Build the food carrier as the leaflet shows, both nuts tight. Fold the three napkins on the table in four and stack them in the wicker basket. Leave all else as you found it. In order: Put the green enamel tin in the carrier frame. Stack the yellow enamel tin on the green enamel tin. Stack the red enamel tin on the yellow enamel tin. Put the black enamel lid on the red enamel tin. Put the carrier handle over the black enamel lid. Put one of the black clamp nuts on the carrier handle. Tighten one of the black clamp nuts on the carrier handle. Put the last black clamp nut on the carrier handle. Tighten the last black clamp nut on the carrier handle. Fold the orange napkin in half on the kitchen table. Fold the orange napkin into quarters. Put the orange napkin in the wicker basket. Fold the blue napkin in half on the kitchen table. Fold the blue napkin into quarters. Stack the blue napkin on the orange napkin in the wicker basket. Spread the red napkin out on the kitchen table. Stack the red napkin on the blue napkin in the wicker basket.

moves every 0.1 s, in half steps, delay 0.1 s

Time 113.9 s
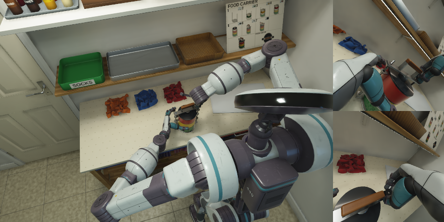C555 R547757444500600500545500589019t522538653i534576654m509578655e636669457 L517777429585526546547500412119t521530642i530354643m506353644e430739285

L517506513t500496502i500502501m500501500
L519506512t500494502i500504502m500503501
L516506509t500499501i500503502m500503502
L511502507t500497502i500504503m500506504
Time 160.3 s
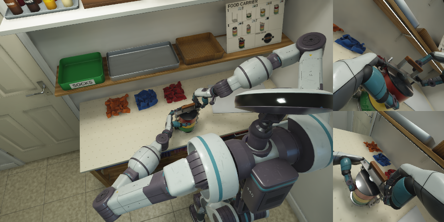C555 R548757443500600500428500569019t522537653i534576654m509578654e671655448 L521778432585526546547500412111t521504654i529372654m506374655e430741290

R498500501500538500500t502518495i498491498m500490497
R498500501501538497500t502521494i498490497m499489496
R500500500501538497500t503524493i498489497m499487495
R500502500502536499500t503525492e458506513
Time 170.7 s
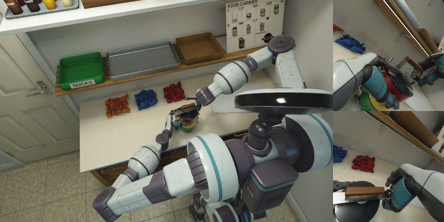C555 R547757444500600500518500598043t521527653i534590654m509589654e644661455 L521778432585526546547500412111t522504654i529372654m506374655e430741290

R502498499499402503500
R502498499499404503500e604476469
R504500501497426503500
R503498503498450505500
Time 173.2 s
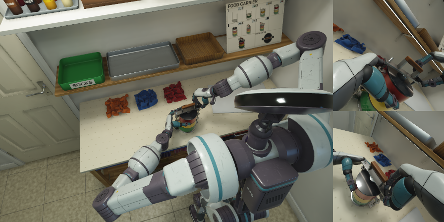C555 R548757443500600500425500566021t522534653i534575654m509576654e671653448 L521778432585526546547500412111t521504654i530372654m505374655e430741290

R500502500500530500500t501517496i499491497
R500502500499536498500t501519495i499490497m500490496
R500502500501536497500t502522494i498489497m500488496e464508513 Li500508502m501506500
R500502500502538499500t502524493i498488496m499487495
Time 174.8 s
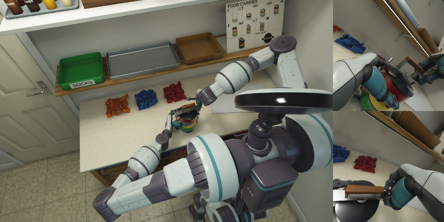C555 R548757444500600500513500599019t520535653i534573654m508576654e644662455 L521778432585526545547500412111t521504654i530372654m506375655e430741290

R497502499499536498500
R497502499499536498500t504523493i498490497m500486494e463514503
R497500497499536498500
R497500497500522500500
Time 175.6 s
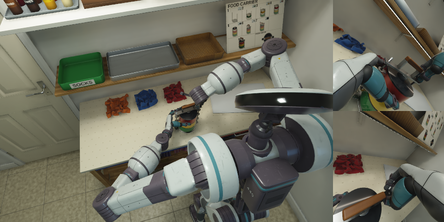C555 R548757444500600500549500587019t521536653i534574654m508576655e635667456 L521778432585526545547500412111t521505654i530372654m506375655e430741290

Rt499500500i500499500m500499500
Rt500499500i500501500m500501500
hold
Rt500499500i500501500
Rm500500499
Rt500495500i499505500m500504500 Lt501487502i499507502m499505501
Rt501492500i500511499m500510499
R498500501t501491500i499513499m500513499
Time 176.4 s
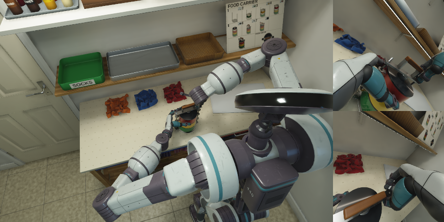C555 R548757443500600500549500587028t521532653i534579655m508581655e635667456 L521778432585526545547500412111t521504654i530372654m506374655e430741290

Rt501495500m501509499
Rt500499500i499504500m501502500
hold
R502500499500492500500
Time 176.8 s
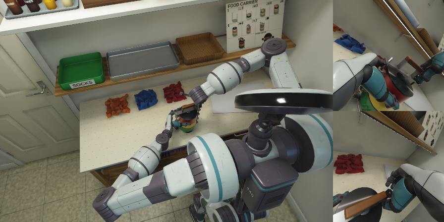C555 R547757443500600500549500587045t521526653i534590654m509591654e635667456 L521778432585526545547500412111t521504654i529372654m505375655e430741290

R502500499500478500500
R503500501500454500500e539476497
R503500501500426500500
R503498501499408503500e592464484
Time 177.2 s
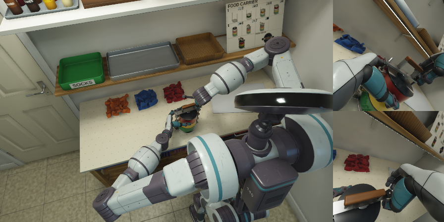C555 R547757444501600500526500597043t521526653i533590654m509590654e638664456 L521778432585526545547500412110t522504654i529372654m505375655e430741289

R504498499499402503500
R502498499499400503500e614472474
R502502499497400503500e610476469
R503498501498414505500
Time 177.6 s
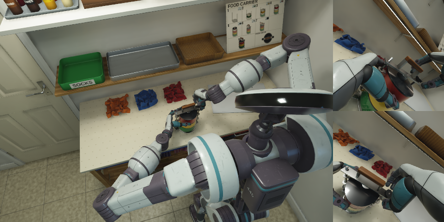C555 R548757443502600501465500594043t521526653i533590654m509590654e657658453 L521778432585526545547500412110t521504654i529372654m505375655e430741289

R503496503498438505500e566484476
R503498501499464504500t500504500i500498500m500497500
R501500502499486503500t500505500i500497500m500496500
R500500500t500505500i500497500m500496500
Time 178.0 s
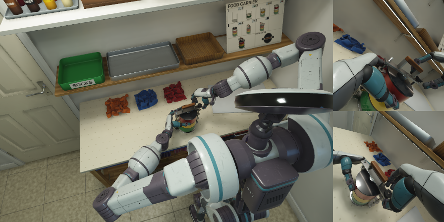C555 R548757443500600501425500566041t521528653i533589654m509588654e670654448 L521778432585526545547500412110t522504654i529372654m505375655e430741289

Rt500504500i500497500m500496500
Rt500503500i500497500m500496500
Rt500503500i500497500m500496500
Rt500503500i500497500m500496500
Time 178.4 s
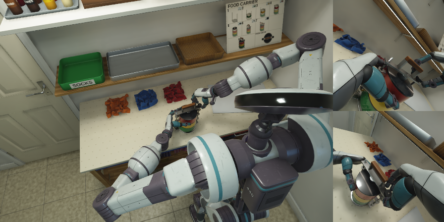C555 R548757443500600500425500566031t522533653i533585654m509583654e671654448 L521778432585526545547500412110t521504654i529372654m505375655e430741290

Rt500504500i500497500m500496500
Rt500499500i500497500m500496500
Ri500497500m500496500
Ri500497500m500496500
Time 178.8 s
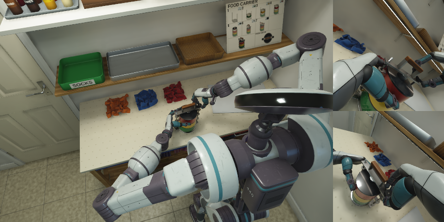C555 R548757443500600500425500566027t522533653i533580654m509578654e671654448 L521778432585526545547500412110t522504654i529372654m505375655e430741290

Ri500497500m500501500
Ri500497500m500501500
Ri500497500 Lt500488501i500508502m501505500
Ri500497500
Ri500497500
Ri500496500
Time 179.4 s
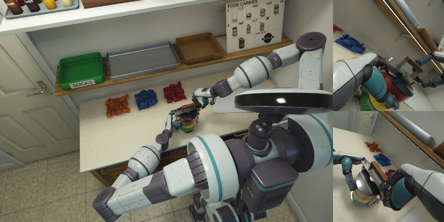C555 R548757443500600500425500566025t522532653i533577654m509579654e671654448 L521778432585526546547500412110t521504654i529372654m506375655e430741290

hold
Rt500508499i500498499m499497499
Rt501513497i499497498m499495498
R502500499500508500500
R500500500500522500500t501513497i499494498m500494498
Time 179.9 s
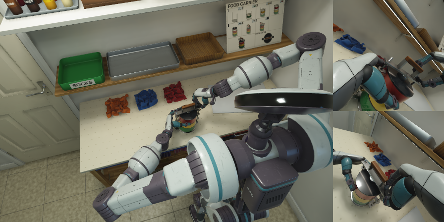C555 R548757443500600500425500566022t522534653i534575654m509577654e671654448 L521778432585526546547500412110t521505654i529373654m506375655e430741290

R498500501500532500500t501514497i499492498m500493498e476512511
R498500501500536500500t501516496i499491498m500491497
R498500501500538500500t502519494i499491497m499490496
R500500500502538499500t503522494i498491497m499489496e460506512
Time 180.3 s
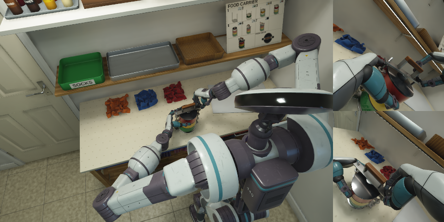C555 R548757443499600500443500582020t521535653i534573654m509577654e668657450 L521778432585526546547500412110t521505654i529373654m506375655e430741290

R500500500501536497500t503525492i498490496m499488495
R498500501501536497500
R498500501499538498500t503521494i498491497m500490496
R500500500500538500500t503523493i498491497m499489495e455506512
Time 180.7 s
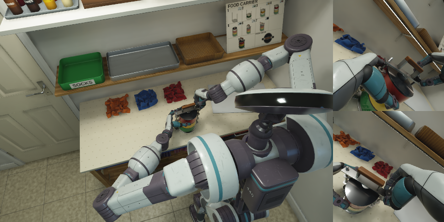C555 R548757443500600500467500594019t521536653i533573654m509577654e660658452 L521778432585526546547500412110t521505654i529373654m506375655e430741290

R500500500502536499500t503524493i498490497m499488495
R497500499501536497500
R497500499499536498500t503521494i499491497m500490496
R497500499499538498500t503522493i499490496m500489495e456510507
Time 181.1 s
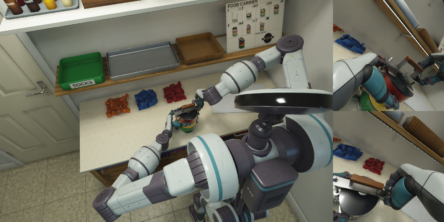C555 R548757443500600500493500600019t521536653i533573654m508577654e651661454 L521778432585526546547500412110t521505654i529373654m506375655e430741290

R497500499501538497500t504524493i499489496m500488495
R497500499502536499500
R497500499500536500500e462512505
R497500499499536498500
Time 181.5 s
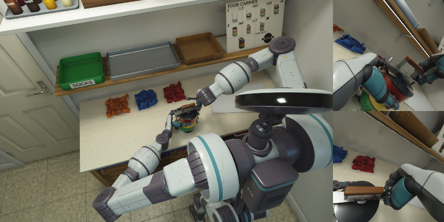C555 R548757444499600500521500598019t520536653i534573654m509577654e644664456 L521778432585526546547500412110t521505654i529373654m506375655e430741289

R496500499499536498500
R496500499500538500500
R496500499500530500500
hold
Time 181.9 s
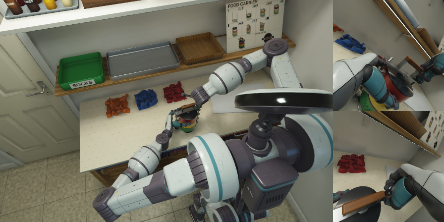C555 R548757444500600500543500590019t520537653i534573654m509578654e637667456 L521778432585526546547500412111t521505654i529373654m506375655e430741290

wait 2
Rt503512497i499495498m499493497
Rt499500500i500499500m500499500
Rt500499500i500501500m500501500
hold
R497500499t501499500i500501500m500500499
Ri500501500m500500499
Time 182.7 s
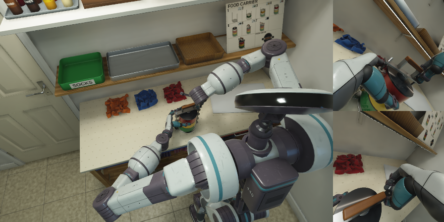C555 R548757444500600500549500587022t519535653i535575654m509580655e635668457 L521778432585526546547500412110t521505654i529373654m506375655e430741290

Rt501495500i500505500m500504500
Rt501492500i500512500m500508500
Rt501492500i499513500m500511500
Rt501496500m500507500
Rm500502500
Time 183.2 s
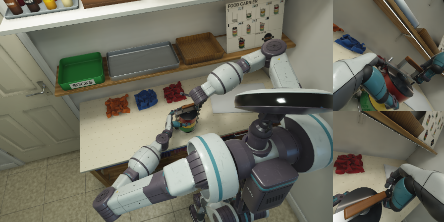C555 R547757443500600500549500587038t521528653i534585654m509588654e635668457 L521778432585526546547500412110t521505654i529373654m506375655e430741290

hold
R500500500500492500500
R502498499500478500500e516482496
R504498501500454500500
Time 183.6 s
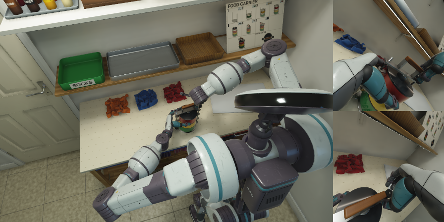C555 R547757443500600500548500588043t521527653i534589654m509590654e636668457 L521778432585526546547500412110t521505654i529373654m506375655e430741290

R504500501498426501500e567466491
R504502501498408501500 Lt501487502i501507502m499505501
R502498499499402503500e605470479 Lt501486502i500508503m499506501
R502498499499402504500e611470473
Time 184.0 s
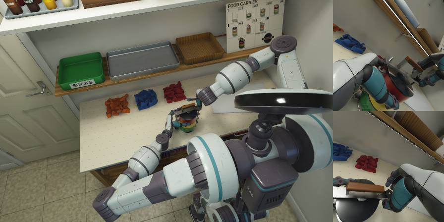C555 R548757443501600500500500600043t521527653i534589654m509590654e647662455 L521778432585526546547500412110t521504654i530373654m506375655e430741290

R502498499499400503500
R504502501497414503500e594482471
R503498503498438505500
R503498501498464505500
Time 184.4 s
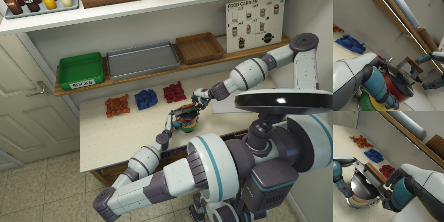C555 R548757443502600501437501577043t521527653i534589654m509590654e667656450 L521778432585526546547500412110t521505654i530373654m505375655e430741289

R501498502499484503500
hold
hold
R502500499t500504500i500498500m500497500
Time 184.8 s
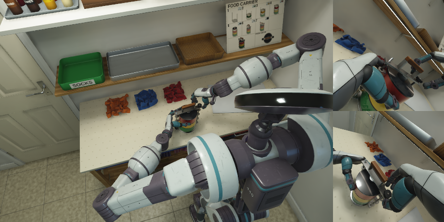C555 R548756444500600501424500565043t521527653i534589654m509590654e671655448 L521778432585526546548500412110t521505654i530373654m505376655e430741289

Rt500505500i500496500m500495500
Rt500505500m500495500
Rt500504500i500496500m500495500
Rt500503500i500496500m500495500
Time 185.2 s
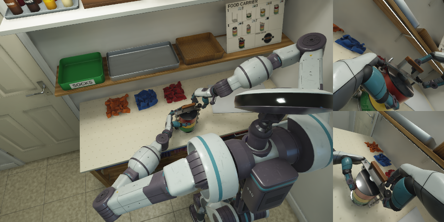C555 R548756443500600500425500566035t521531653i534586654m509586654e672655448 L521778432585526546548500412110t521505654i530373655m505376655e430741289

Rt500503500i500496500m500495500
Rt500498500i500496500m500495500
Rt500498500i500496500m500495500
Ri500496500m500495500
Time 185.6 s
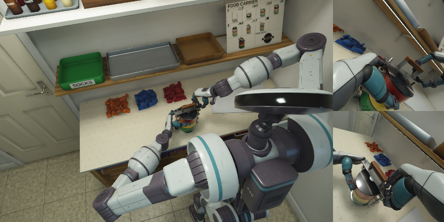C555 R548756443500600500425500566027t521533653i534581654m509580654e672655448 L521778432585526546548500412110t521505654i530373655m505376655e430741289

Ri500496500m500495500
Ri500496500m500495500
Ri500496500m500500499
Ri500496500m500501499
Rt500502500i500501500m500498499
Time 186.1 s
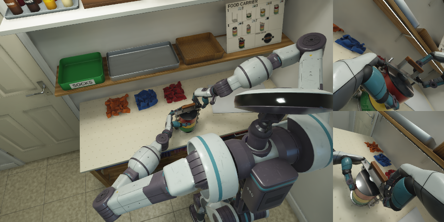C555 R548756444500600500425500566024t521531653i534576655m509575655e672655448 L521778432585526546547500412110t521505654i530373655m505376655e430741289

Rt501511498i499497498m500493498
Rt501516497i499494498m500491498
Rt501513497i499494498 Lt500484502m501504500
Rt501514497i499494499m499492497
Rt501517496i499493498m499490496
hold
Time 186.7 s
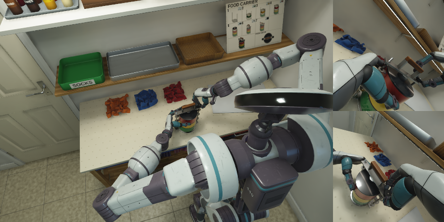C555 R548756444500600500425500566020t521534653i534575654m509574655e672655448 L521778432585526546547500412110t521505654i530373655m506376655e430741290

Rt502518495i499491497m499489495
R500500500500508500500
R500502500500524500500
R500502500500534500500e476512511
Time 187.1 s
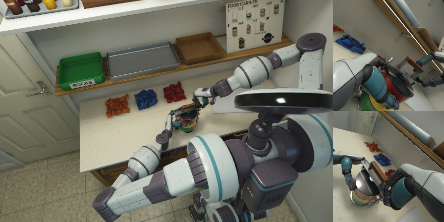C555 R548756444500600500426500567019t522535653i534574654m509573654e672655448 L521778432585526546547500412110t521505654i530373655m506375655e430741290

R500500500500536500500t501519495m500489496
R497500499500538500500t501522494i498491497m500488495
R497502499500538500500t502524493i498490497m499486495e460508514
R497502499502538499500t503526492i497489496m499485493
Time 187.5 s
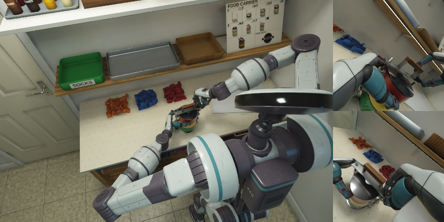C555 R548756444500600500446500584019t521535653i534573654m509573655e667658450 L521778432585526546547500412110t521505654i530373655m506375655e430741290

R497500499501536497500
R497500499499536498500
R497502499500538500500e453506512
R497500499502538499500
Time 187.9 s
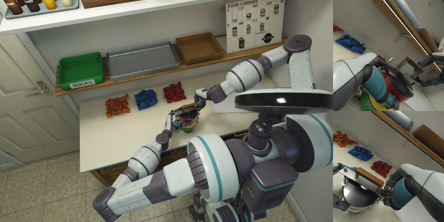C555 R548756444500600500470500595018t521534653i533573654m509573655e659660453 L521778432585526546547500412110t521505654i530373655m506375655e430741290

R495500498501536497500
R495500498499536498500
R496500499500538500500
R496500499500538500500e453510506
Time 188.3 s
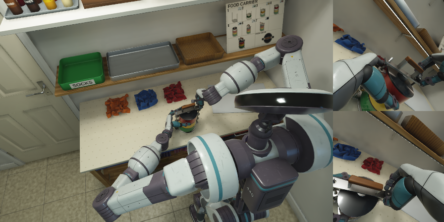C555 R548756444500600500496500600019t521534653i533573654m509573655e650662455 L521778432585526546547500412110t521505653i530373655m506376655e430741290

R495500498499538498500 Lt502484502
R493500498501536497500
R494500500502536499500
R493500498500538500500e462514505
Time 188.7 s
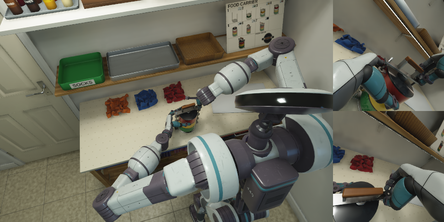C555 R548757444500600500524500597019t520535653i533573654m509573655e642665456 L521778432585526546547500412110t521505654i530373655m506375655e430741289

R493500498500538500500e458502502
R493500498500528500500i499490497e464490500
R494500500500514500500
hold
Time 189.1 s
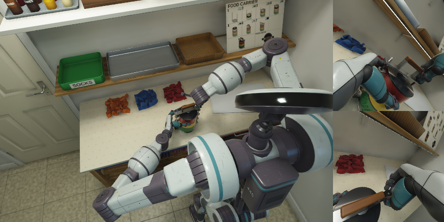C555 R548756444500600500545500589019t520535653i533573654m509574655e636666456 L520778432585526546547500412110t521505654i529373654m506375655e430741289

hold
Rt503513497i499495498m499491496
Rt499500500i499500500m500499500
Rt500499500i500501500m500501500
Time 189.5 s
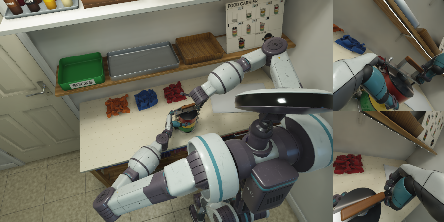C555 R548757444500600500548500587018t519535653i535573654m509574655e635665456 L520778432585526546548500412110t521505654i530373654m506375655e430741289

Ri500501500
Rt501499500m500500499
Ri500501500m500500499
Rt501495500i500505500m500504500
Rt501493500i500512500m500511500
Rt502491500i499514500m500515499
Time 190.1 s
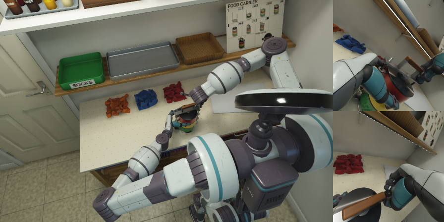C555 R548757443500600500549500587023t519533653i535576655m509578655e635665456 L520778432585526546548500412110t521505654i530373654m506375655e430741289

Rt502495500i499510500
Rt501499500i499504500m500504499
Rm500499500
R502500499500492500500t500502500
